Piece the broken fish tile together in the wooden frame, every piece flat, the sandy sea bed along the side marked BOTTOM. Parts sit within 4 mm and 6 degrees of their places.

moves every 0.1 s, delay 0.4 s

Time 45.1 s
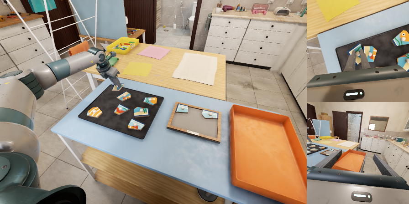C542 R631593248509507599600503491128e571627129 L446643442517592535589501454018e387575348 E526543

L564498453500475500500
L564498453500475500500
L564499453499475500500e560514523
L564499453500475500500e565512522
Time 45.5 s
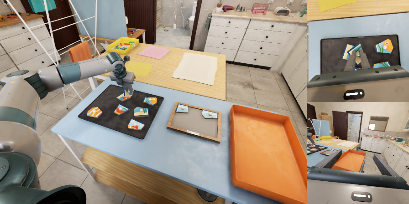C542 R631593248509507599600503491128e570627129 L466643427508592539598500479018e393577352 E526543

L564499453500475500500e570515519
L564499452500475500500e576516516
L565498452500475500500e580505515
L565499452500475500500e581487515
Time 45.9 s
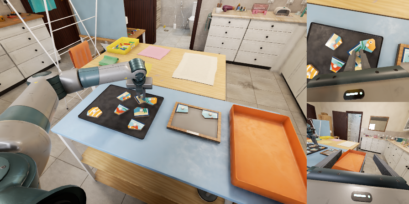C542 R631593248509507599600503491128e570627129 L486643412498592539600500506018e410582359 E526543

L565499452500475500500e583470514
L563501453500475500500e584461510
L556507457500476500500e578470503
L547514464500478500500e567488496
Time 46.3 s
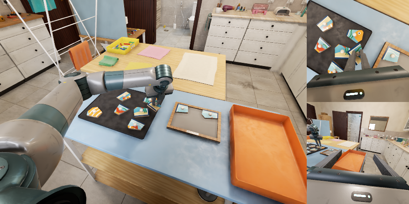C542 R631593248509507599600503491128e570626128 L507643397487592537594500533018e434584364 E526543

L532520475500484499500
L518522485500490499500
L507517493
L502510497
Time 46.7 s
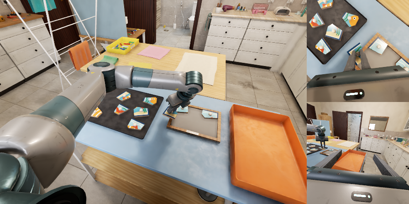C542 R630593248509507599600503491128e570626129 L526644383477592532582500557018e459574366 E526543

hold
hold
hold
hold
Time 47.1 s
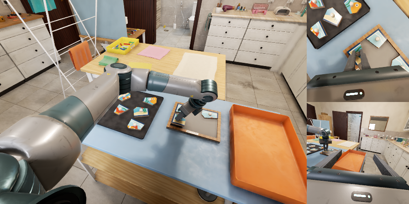C542 R630593248509507599600503491128e570626128 L532650378474592529575500566018e466578364 E526543

hold
hold
L498499500
L497499500
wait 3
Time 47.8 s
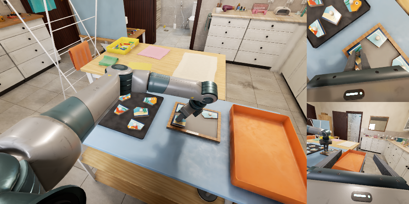C542 R630593248509507599600503491128e570626129 L533651378474592529575500566018e466578364 E526543

hold
L498501501500499500500
L497502501
L497504501
L498504500
L497505499
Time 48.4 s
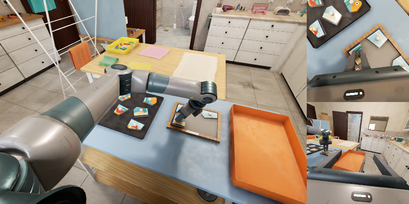C542 R630593248509507599600503491128e570626129 L532651378474592529575500566018e465578364 E526543

L496506498
L496506498
L497505499
hold
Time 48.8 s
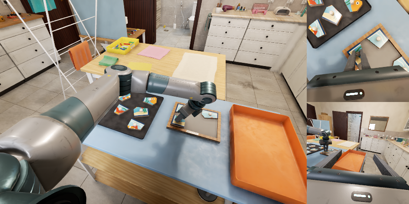C542 R630593248509507599600503491128e570626129 L532652379474592529575500567018e465579364 E526543

hold
hold
L499500499500500500520
hold
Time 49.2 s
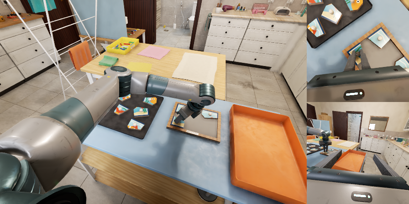C542 R630593248509507599600503491128e570626129 L531654379474592529575500567018e465580364 E526543

hold
hold
L499495500
L499490500
L495481502500503500500
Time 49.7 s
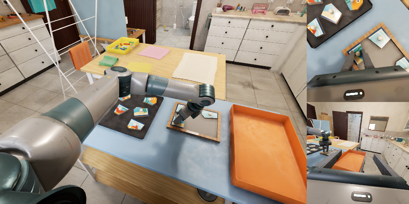C542 R630593248509507599600503491128e570627129 L531655378474592529575500567038e465580364 E526543

L487473505499508500500
L474471510499517499500
L458477518499525499500
L445485523498531499500
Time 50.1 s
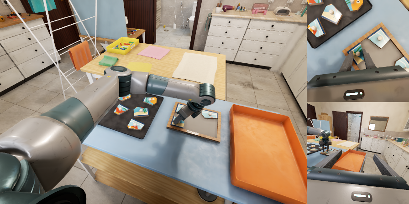C542 R630593248509507599600503491128e570626129 L531652379474592529575500566038e464579364 E526543

L437493527498534499500
L435496528498536499500e407483494
L434498528498536499500
L434499528498536500500
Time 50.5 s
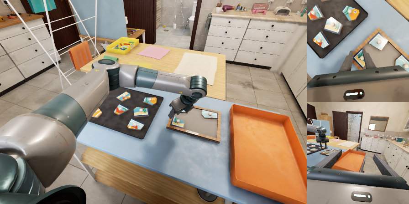C542 R630593248508507599600503491128e570627129 L521645383482592533588500547038e448573367 E526543

L435500528498536500500
L440504526498534500500
L447510522498531500500
L460515516499524500500
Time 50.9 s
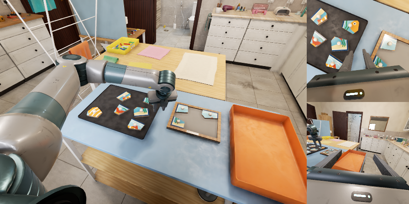C542 R631594248508507599600503491128e570627129 L501645393497593535599500510038e419568364 E526543

L475518510500516500500e474500487
L487515505500509500500e489501494
L495509502
hold
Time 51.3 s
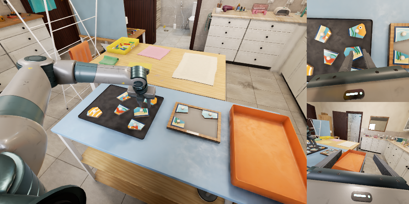C542 R631594248508507599600503491128e570627129 L484647400508594532597500476038e398567356 E526543

L499501499
hold
hold
hold
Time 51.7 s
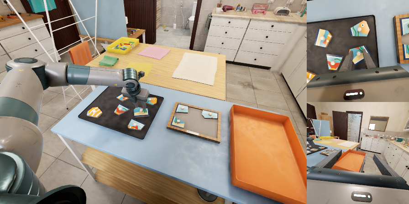C542 R631594248509507599600503491128e570627129 L480651402511594531595500468038e395567354 E526543

hold
hold
L501499499
hold
L501499499
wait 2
L501503498
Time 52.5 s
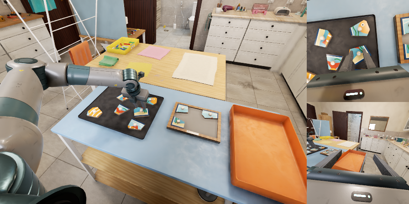C542 R631594248509507599600503491128e570627129 L480651402511594532595500468038e395567355 E526543

L501507498
L501510498
L500511499
L500510499
L499508499
hold
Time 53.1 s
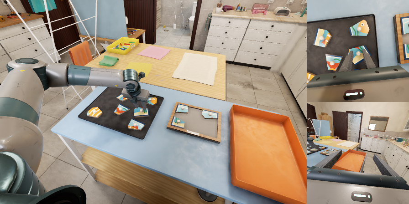C542 R631594248509507599600503491128e570627129 L481653401511594531595500468038e396568355 E526543

L500502500
hold
hold
L500499499
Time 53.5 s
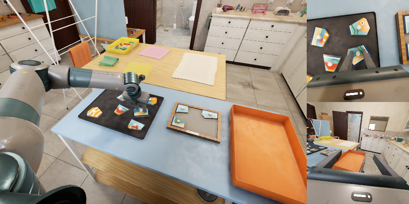C542 R631594248509507599600503491128e570627129 L481656401511594531595500468038e396569355 E526543

L500499499500500500462
hold
hold
hold
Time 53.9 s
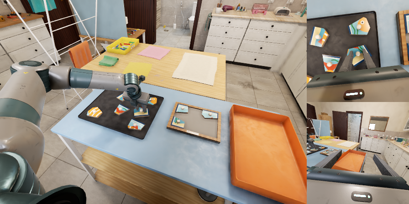C542 R631594248509507599600503491128e570627129 L481657401511594531595500468038e396570355 E526543

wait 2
L500488499500501500500
L503476498500502500500
L515464493500504500500
L530461487500506500500
L549468480500508500500e530489516
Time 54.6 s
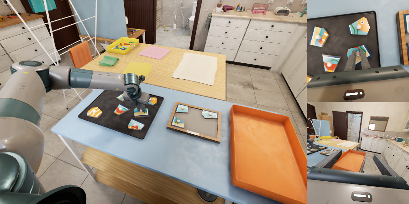C542 R631594248509507599600503491128e570627129 L481657401511594531595500468018e396569355 E526543

L563479475500510500500e545492521
L572490471500510500500
L576496469500511500500
L577498468500511500500
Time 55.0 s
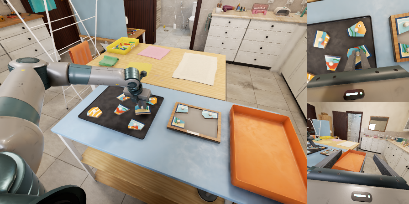C542 R631593248509507599600503491128e570627129 L487647399512594531593500464018e400566357 E526543

L577498468500511500500e567505516
L577498468500511499500e570503513
L577499469500510499500e570501510
L577499469500510499500
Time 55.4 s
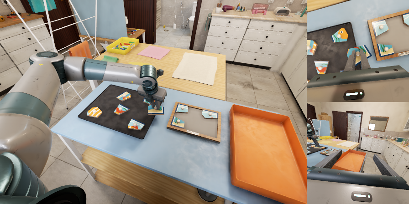C542 R631593248509507599600503491128e570627129 L508643391515594529589500454018e417566364 E526543

L577498469501511499500
L577499468501511499500
L575501469500511499500
L569508471500510499500
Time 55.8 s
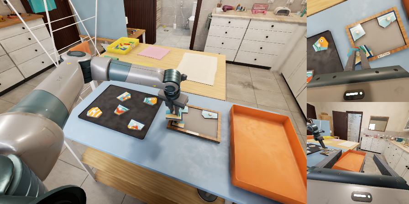C542 R631593248509507599600503491128e570627128 L533643381519594527583500444018e440566367 E526543

L558515476500509500500e557510489
L540521483
L523522490500504499500
L509517495500502499500
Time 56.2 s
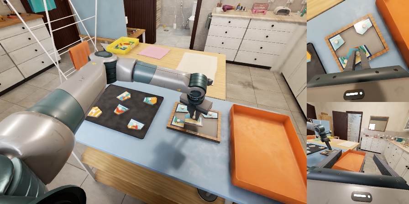C542 R630593248509507599600503491128e570626128 L557643371522594525576500435018e462568366 E526543

L503509498
hold
hold
hold
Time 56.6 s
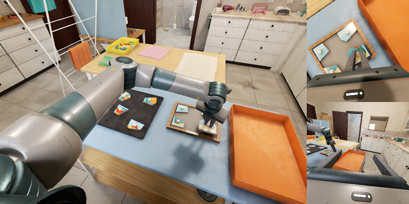C542 R630594248509507599600503491128e569627129 L570650366523594523571500430018e471572364 E526543

hold
hold
hold
L498499500
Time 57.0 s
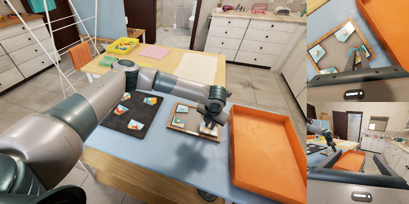C542 R630594248509507599600503491128e570627129 L571651366524594523571500429018e472573363 E526543

L497499500
hold
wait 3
L500500500
L500501500
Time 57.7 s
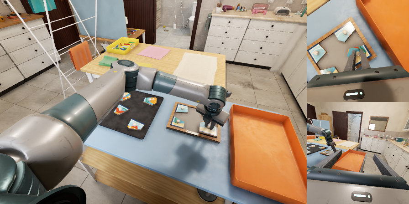C542 R630594248509507599600503491128e570627129 L570651366524594523571500429018e472573364 E526543

L500502500
L500504499
L500505498
L500506497
L500505497
L500504498
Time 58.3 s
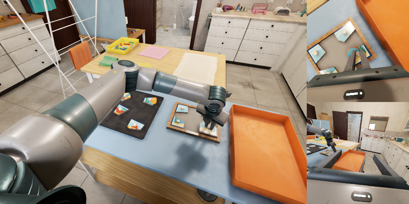C542 R630594248509507599600503491128e570627129 L571652366524594523571500429018e472574363 E526543

hold
L499501499
hold
hold
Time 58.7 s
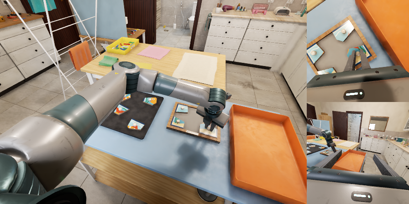C542 R630594248509507599600503491128e570627129 L571654365524594524571500429018e472575363 E526543

L499500499500500500520
hold
L499499499
hold
L499497500
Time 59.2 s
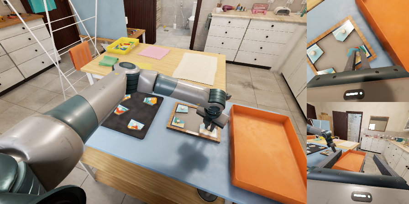C542 R630594248509507599600503491128e570627129 L571655365524594523571500429026e473575363 E526543

L499491500
L496483501
L485474501500499500500
L470469503500497500500
L449474504500495500500
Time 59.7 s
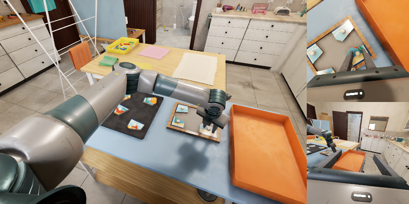C542 R630594248509507599600503491128e570627129 L571655365524594523571500429038e473575363 E526543

L432483506499494501500e439486511
L421492507499493501500e431491508
L416496507499493501500e426494504
L414499507499493501500e422494500
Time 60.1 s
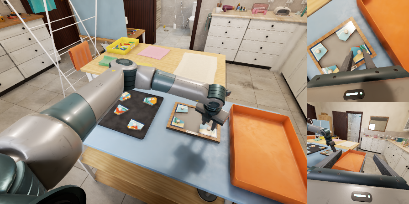C542 R630594248508507599600503491128e569627129 L566647366523594524572500430038e465570365 E526543

L414500507499493501500
L414500507499493501500
L414499507499493501500
L414499507499493501500e420493480
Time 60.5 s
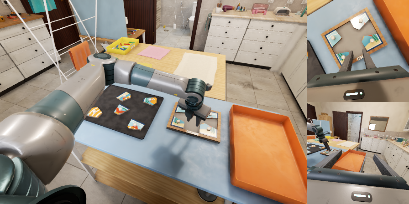C542 R630594248508507599600503491128e570627129 L542644368521594525577500436038e443568367 E526543

L414499507499493501500
L414500507499493501500
L416501507499493501500
L423506506499494501500
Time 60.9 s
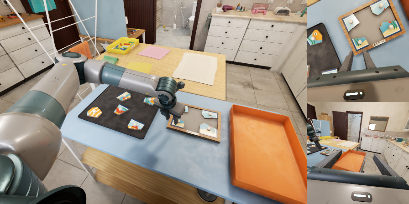C542 R631594248508507599600503491128e570627129 L516644371519595526581500442038e417567363 E526543

L434512505499495501500e446497467
L454517503499496501500
L472519502
L487515501
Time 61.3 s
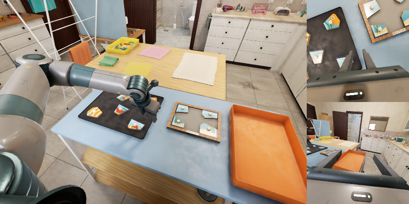C542 R631593248508507599600503491128e570627129 L489644374516595526586500448038e392565353 E526543

hold
L498503499
hold
hold
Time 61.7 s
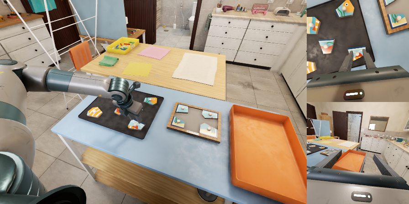C542 R631594249509507599600503491128e571627129 L475650375515595526588500452038e383566347 E526543

hold
hold
hold
L501499499
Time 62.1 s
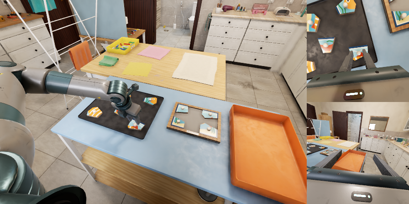C542 R631594248509507599600503491128e570627129 L474651375514595526588500452038e383566347 E526543

hold
L501499499
L501499499
hold
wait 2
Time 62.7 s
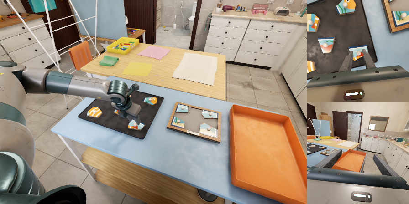C542 R631594248509507599600503491128e570627129 L474651375514596526588500452038e383566347 E526543

L500503499
L499507499
L499511499
L499512499
L499511499
L500508499
hold
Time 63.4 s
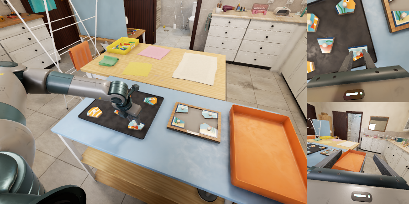C542 R631594248509507599600503491128e570627129 L474653375514596526588500452038e383567347 E526543

L500502500
hold
hold
hold
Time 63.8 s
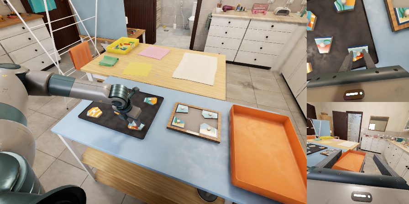C542 R631594248509507599600503491128e570627129 L474656375514596526588500452038e384568347 E526543

L500499499500500500462
hold
hold
hold
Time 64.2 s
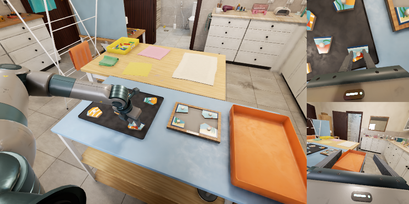C542 R631594248509507599600503491128e570627129 L474657375514596526588500452038e384568347 E526543

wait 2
L500489499
L503478500
L513466503500498500500
L526461506e521486516
L544467511500497500500e541488527
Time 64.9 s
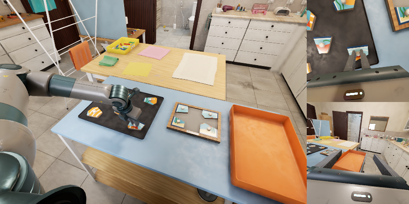C542 R631594248509507599600503491128e570627129 L474657375514596526588500452018e384568347 E526543

L559477516500497500500e558492534
L569488519500496500500
L573494519501496500500
L575497519501496500500
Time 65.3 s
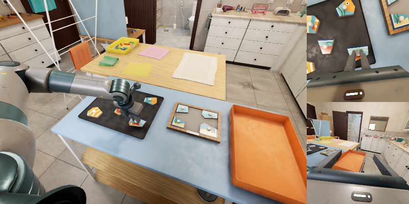C542 R631593248509507599600503491128e571627129 L479647376514595526588500453018e389565351 E526543

L575498519501496500500
L575499519501496499500e578502519
L575499520501497499500e576502514
L575498520501497499500
